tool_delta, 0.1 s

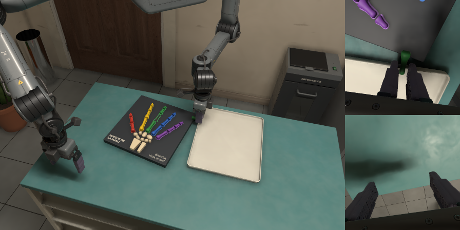R -355 798 546, 0 100 0, 95 0 -32, 94. L 117 859 821, -1 100 0, 27 0 96, 19. Base. Camera 892, 0 72 70, 100 0 0

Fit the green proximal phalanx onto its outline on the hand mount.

R501500500 L500504506499500500501 B500500500
